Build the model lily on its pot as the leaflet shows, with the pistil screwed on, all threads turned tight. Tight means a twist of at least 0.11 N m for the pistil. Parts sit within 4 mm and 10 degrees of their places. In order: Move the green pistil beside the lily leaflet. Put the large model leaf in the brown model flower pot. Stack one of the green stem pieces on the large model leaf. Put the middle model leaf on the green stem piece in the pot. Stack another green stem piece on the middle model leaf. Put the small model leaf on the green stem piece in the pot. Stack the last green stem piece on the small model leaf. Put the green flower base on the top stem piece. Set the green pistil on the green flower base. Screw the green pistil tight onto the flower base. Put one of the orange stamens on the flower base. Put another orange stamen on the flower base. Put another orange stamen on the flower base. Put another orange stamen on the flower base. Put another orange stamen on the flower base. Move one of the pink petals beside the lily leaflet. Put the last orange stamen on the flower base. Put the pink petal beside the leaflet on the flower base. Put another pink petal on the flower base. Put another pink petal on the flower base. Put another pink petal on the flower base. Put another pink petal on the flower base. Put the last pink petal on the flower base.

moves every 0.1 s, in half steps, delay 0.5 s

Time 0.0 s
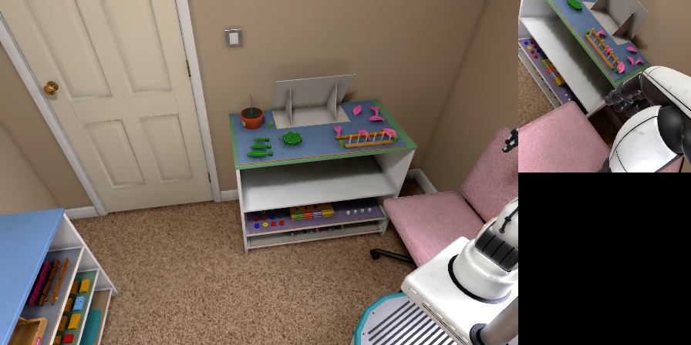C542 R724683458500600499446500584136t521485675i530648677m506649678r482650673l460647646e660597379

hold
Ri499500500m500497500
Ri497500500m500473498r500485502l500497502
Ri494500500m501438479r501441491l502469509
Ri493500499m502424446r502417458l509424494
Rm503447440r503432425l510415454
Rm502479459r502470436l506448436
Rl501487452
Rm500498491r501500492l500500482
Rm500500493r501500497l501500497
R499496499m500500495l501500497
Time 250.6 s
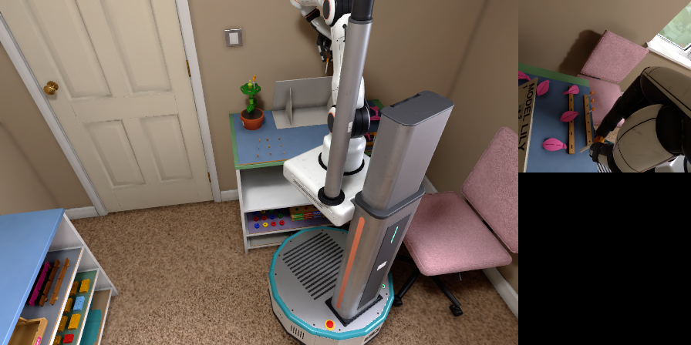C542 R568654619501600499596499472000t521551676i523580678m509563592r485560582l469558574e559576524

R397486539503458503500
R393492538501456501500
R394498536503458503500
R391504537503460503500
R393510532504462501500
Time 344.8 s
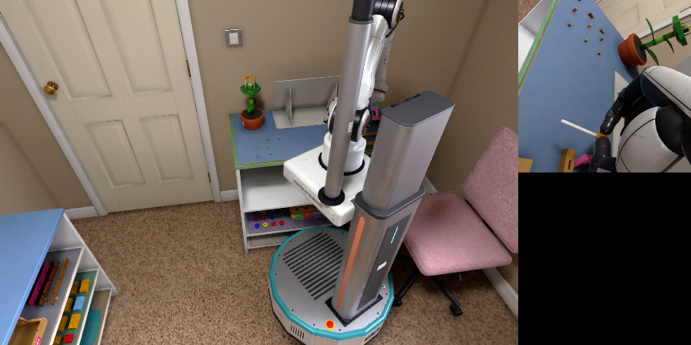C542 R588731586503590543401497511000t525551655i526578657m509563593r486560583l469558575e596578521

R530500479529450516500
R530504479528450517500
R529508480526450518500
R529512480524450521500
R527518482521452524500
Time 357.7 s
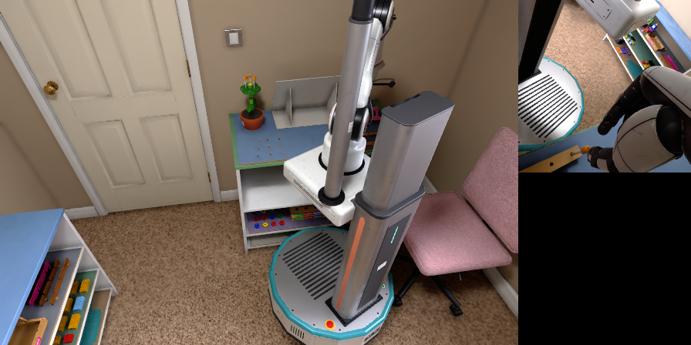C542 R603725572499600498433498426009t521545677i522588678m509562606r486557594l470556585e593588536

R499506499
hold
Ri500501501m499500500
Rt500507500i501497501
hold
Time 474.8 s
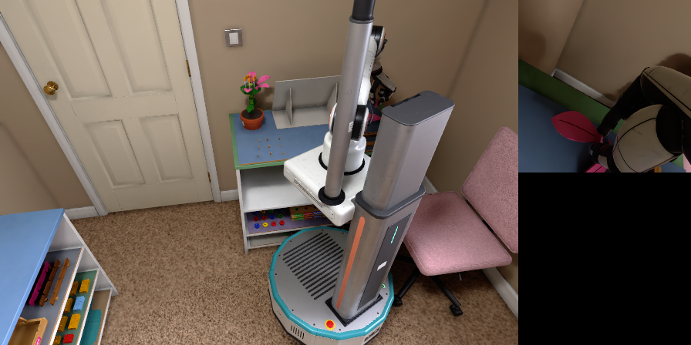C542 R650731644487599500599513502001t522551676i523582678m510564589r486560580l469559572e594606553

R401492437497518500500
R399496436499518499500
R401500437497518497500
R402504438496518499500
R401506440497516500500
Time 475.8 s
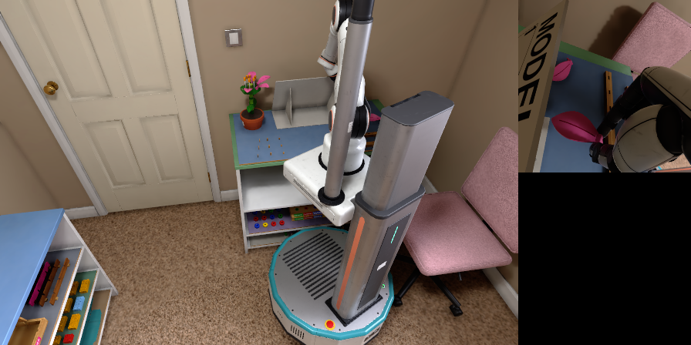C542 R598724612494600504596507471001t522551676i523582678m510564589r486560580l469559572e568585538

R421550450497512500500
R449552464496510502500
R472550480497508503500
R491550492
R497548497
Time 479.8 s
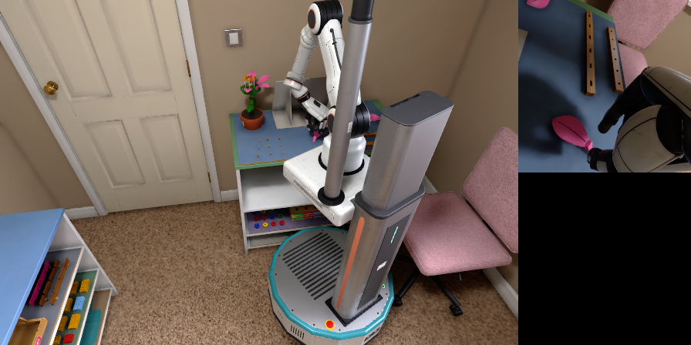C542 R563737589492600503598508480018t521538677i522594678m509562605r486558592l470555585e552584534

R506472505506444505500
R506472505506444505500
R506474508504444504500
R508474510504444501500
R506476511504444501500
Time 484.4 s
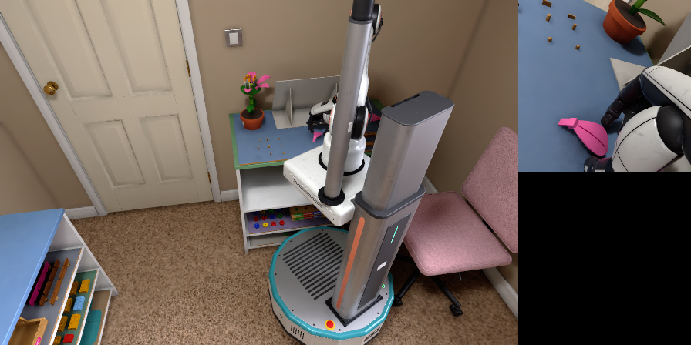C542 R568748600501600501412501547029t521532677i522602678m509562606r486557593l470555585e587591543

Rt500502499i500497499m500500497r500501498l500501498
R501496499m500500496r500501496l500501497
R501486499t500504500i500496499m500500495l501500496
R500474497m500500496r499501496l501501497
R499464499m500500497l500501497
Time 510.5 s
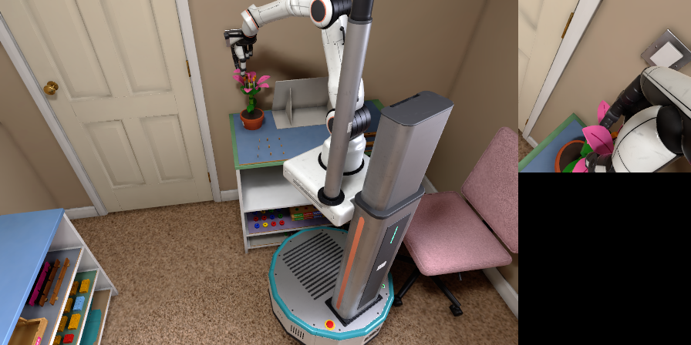C542 R466670617499600497460502592022t522536677i521596678m509562599r486558588l470557580e545574513

hold
R503502500t500505499i501495499m500500499r500500499l500500499
R503508497500498503500t500506499m500500498r500501498l500500498
R504514496502498504500m500500497r499501497l500501497
R504514496m500500497
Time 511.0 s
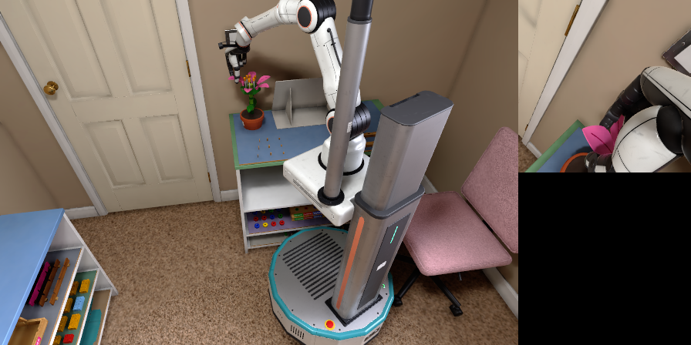C542 R461679623498600498460501592022t522536677i521596678m509562599r486558588l470557580e541578518

R503512497i500494499
R503512503
R505514507
R504512504
R503508497
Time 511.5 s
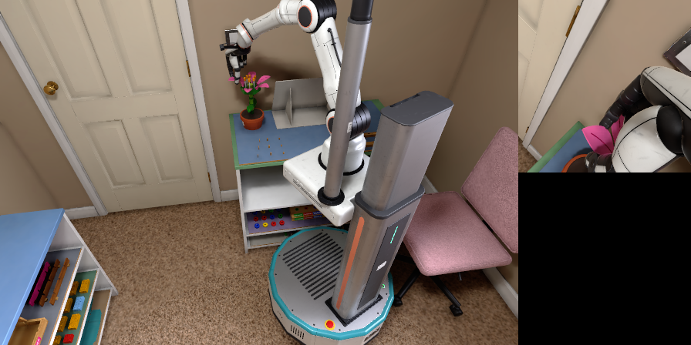C542 R461681622496600499459499591021t521536676i522596678m509562596r486559585l469557577e541578518

R503506497500498500500
Rm500501499r500501499l501500499
Rm500501500
Rt499498501i499502501m499500511r500498509l501498508
Rt500501501i500499501m499499512
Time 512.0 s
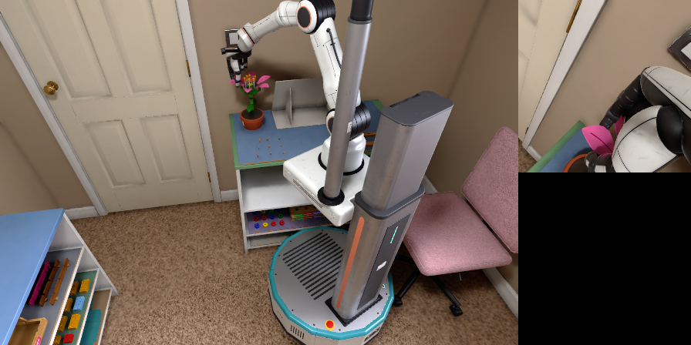C542 R461684623495600499459499591021t522536677i521596678m509562595r485559585l469558577e541579520

Rt500502501i500498501
Rt500505500i500495500r500500502
R504498498t500505500i500494500
Rt499505500i500494500
R503498500t500504500i501494500
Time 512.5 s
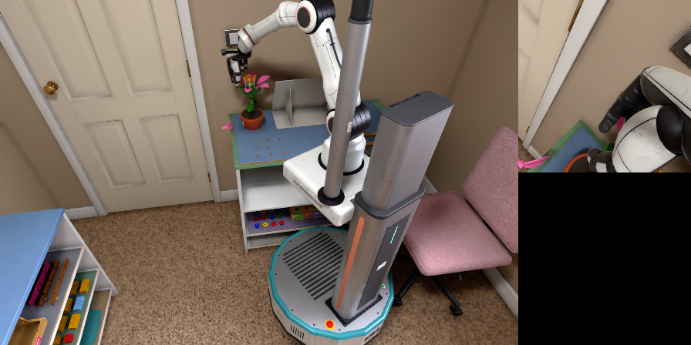C542 R461685623495600499458499591015t521541676i522593678m509562600r486558589l470556581e541579520

Rt500504500i501494500
Rt500504500i501494500
R503498497t500504500i500494500
Rt500504500i500494500
Rt500505500i501495500
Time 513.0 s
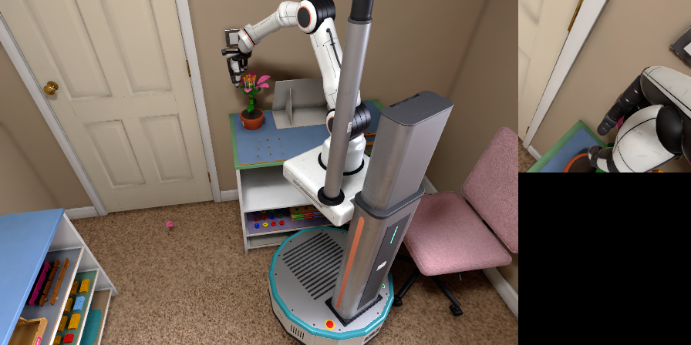C542 R462685623495600499458499591005t521547677i522585678m509562606r486557593l470556585e541579520

Rt500505500
Rt500505500i500498499
Rt500502499i500497499
Rt500504498i500494498m500500497r500500498l500500498
Ri501494498m500499495r500500496l500500496
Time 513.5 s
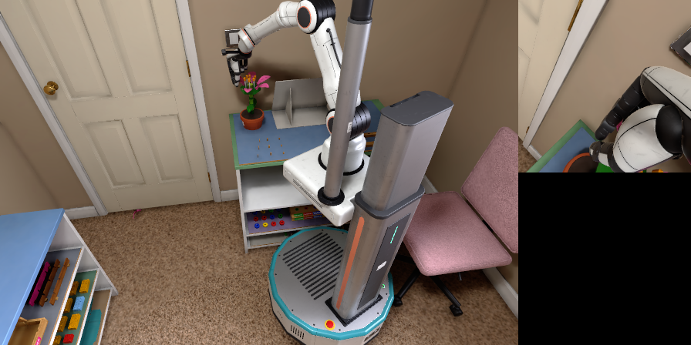C542 R462685623495600499458499591000t522553677i523576679m509562606r486557593l470556585e541579520

Rr500500496
Rm500500496r500501496l501501497
R500496500m500501497r500501497l501501497
R493480499496500499500m500501497r500501497
R487468499493500499500t500503499i500496499
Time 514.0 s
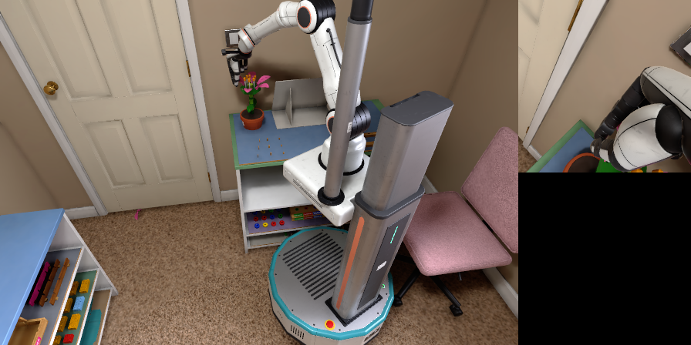C542 R462685623495600499458499591000t521556676i523574679m509562605r486557593l470556584e541579520

R491476498i501497499
Rm500500499
R501498499
hold
R501494499t500502499i500497499
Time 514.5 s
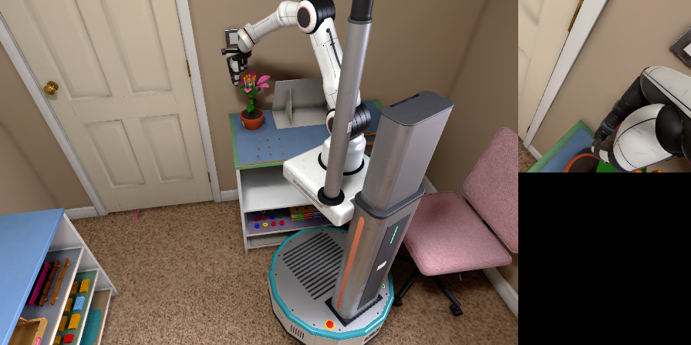C542 R460683623496600497458501591000t521556676i523574678m509562598r486558587l470557578e540579520

R494480497496500499500t500499500i499502500m500500502r500500502l500500502
R481462497490500499500t500498500i499504500m500500506r500500503
R464452498487500499500t500491500i498513501m500500503l500499502
R453454498483500498500t500486500i498519501m500500503r500500503l500500502
R449458497483500498500t500483500i498520500m500500503r500500503l500500502
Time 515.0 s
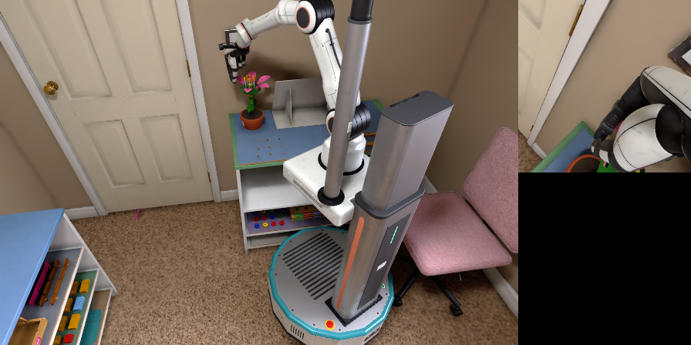C542 R460681623496600496458502591000t521556676i524574678m509562597r486558586l470557578e540579520

R452466497484500499500t500488500i499512499m500500503r500500503l500500502
R456474495487498499500m500500503r500500503l501500502
R459484495487498499500r500499502
R470498497490500499500l501499501
R484508499494500500500l500499501
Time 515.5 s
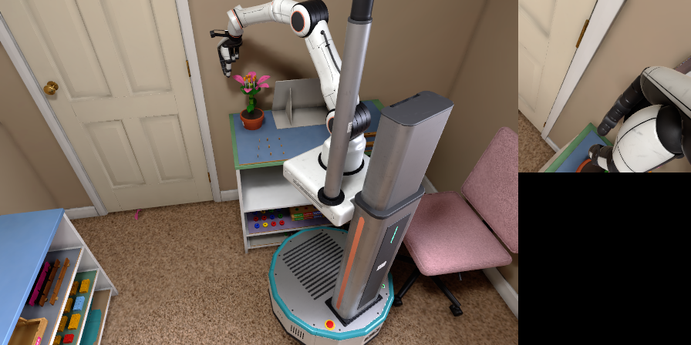C542 R449670622498599483459514590014t521542676i522593679m509562603r486558591l469557582e534585525

hold
R501498499
hold
hold
R509486484t500502500i500498500
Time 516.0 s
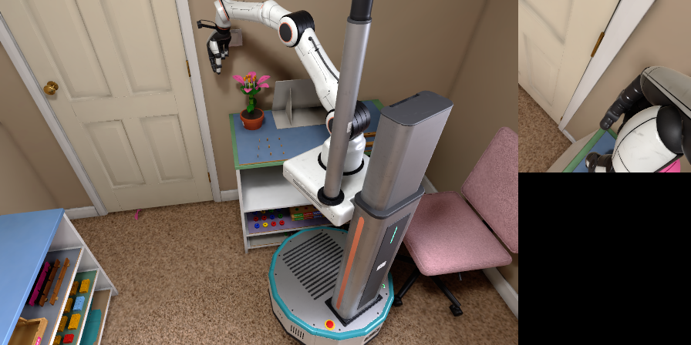C542 R440668621500597474459524588023t521536676i521598678m509562606r486557594l470556584e527593531

R520476466t500501500i500499500m500500499
R530470443t500503500i500496500m500500496r500501496l501501497
R537478429m500499500r499500500l501500500
R541484419t500503500i500496500m500500501r500500501
R544488416t500503500i500496500r500500502
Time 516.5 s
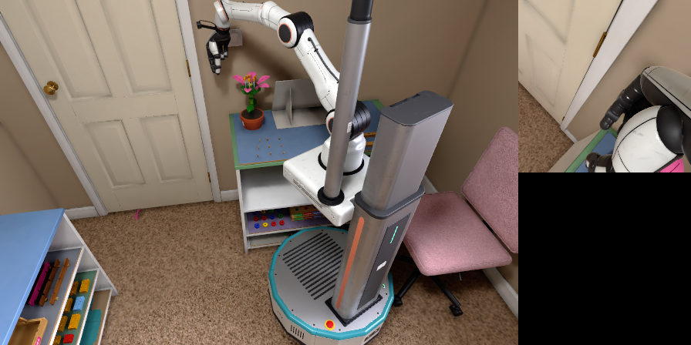C542 R439668620499596473458524588023t521536676i521598678m509562606r486557594l469555584e527594532

R546492410i500496500l500500501
R548496408t500503500i500497500
R545502414i500498500
R541508421t500503500
R530514440t500501500i500498499
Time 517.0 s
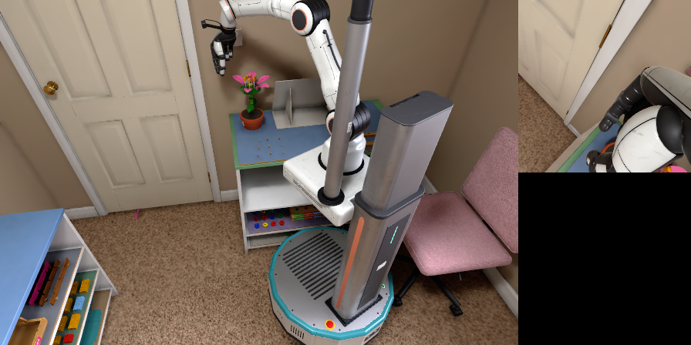C542 R448662603498597474458523588016t521540676i522593678m509562605r486557593l470555584e536580518

R518516465t500503500i500495499m500500496r500501496l500500497
R509510487t500498500i500501500m500500501r499500500l501500500
Rt500502500i500499500m499500500r500500499l501500500
Rt500500501i500502501m500500503r500500502l500500502
Rt500502500i500499500m499500500l501500500
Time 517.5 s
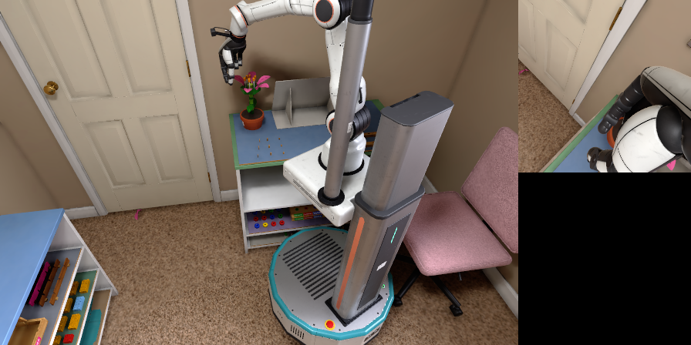C542 R460663579498597475458522588010t522544676i522589678m509562605r486557594l470556585e553568498

Rt500504499i500496499m500500496r500500497l500501497
Rt499500500i500501500m500500501r500500501l501500500 B502504500
Rm500500502l500500501 B504512500
Rt500498501 B507521500
B511529500
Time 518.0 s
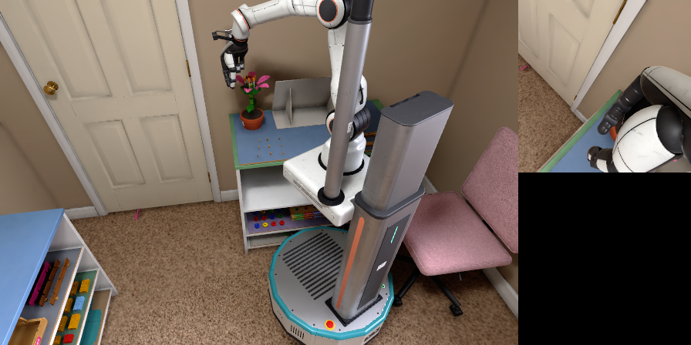C542 R461665577499596474458524588009t522545677i522589678m509562605r486557593l470556584e553568498

R500500497 B514537501
B516543501
B518548501
B520554501
B521558501
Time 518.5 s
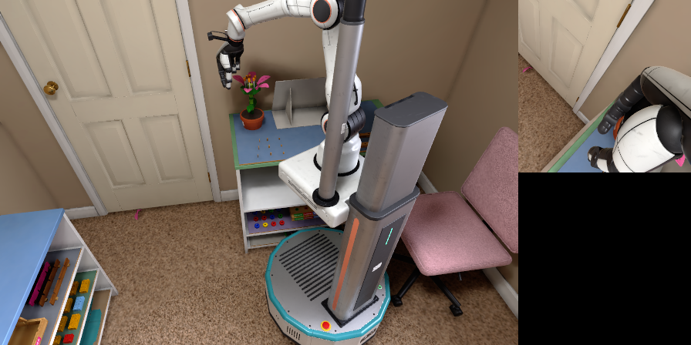C542 R455665576499596473458524588009t521545677i523589678m509562606r486557594l470556584e548568496

B523563500
B523564500
B524565501
B523564501
B523562501
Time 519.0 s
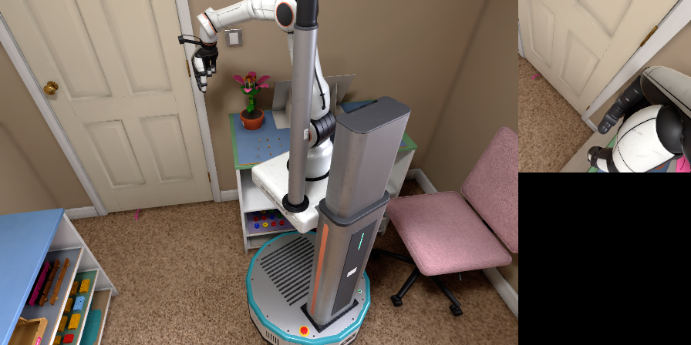C542 R427665570499596473458524588009t521545677i523589678m509562606r486557594l470556584e523568491

B523562501
B521558501
B519554501
B517547501
B515542500
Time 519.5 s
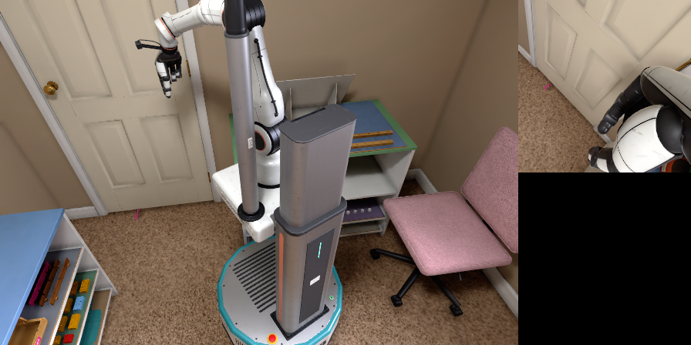C542 R387665560499596474458524587009t521545677i523589678m509562606r486557594l470556584e479568481

B513535500
B510526500
B507518500
B503509500
B503504501
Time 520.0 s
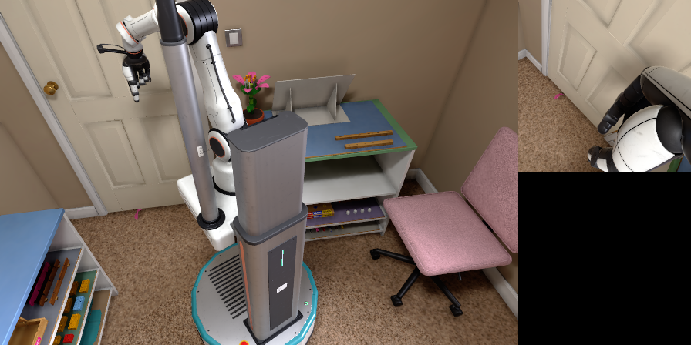C542 R359665554499596474457524587009t521545677i523589678m509562606r486557594l470556584e454568476

B507506501
B515513500
B523520500
B531527501
B537532501
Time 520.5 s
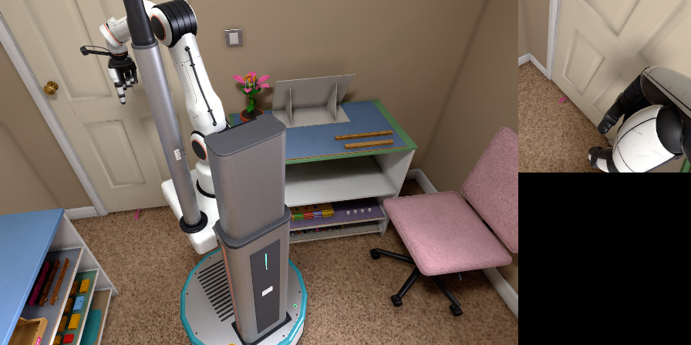C542 R348665551499596474457524587009t521545677i523589678m509562606r486557594l470556584e441568473

B542537501
B546540501
B548542501
B549543501
B549543501
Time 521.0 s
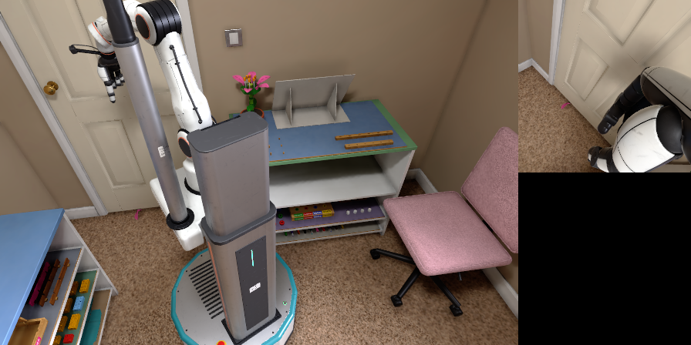C542 R331665556499596474457523587009t521545677i523589678m509562606r486557594l470556584e423568478

B549542501
B547541501
B543537501
B537532501
B532528501
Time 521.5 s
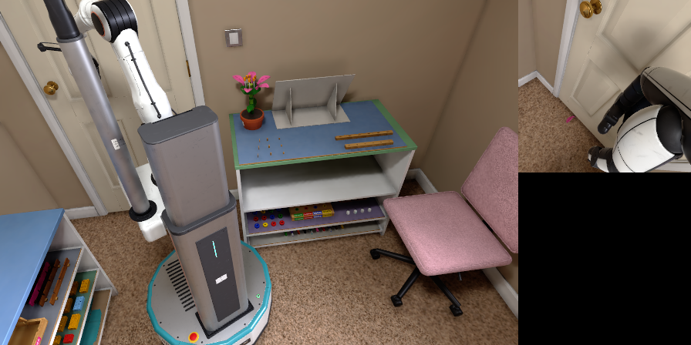C542 R300665564499596474457524587009t521545677i523589678m509562606r486557594l470556584e396568485

B525522501
B518515500
B509508500
hold
hold
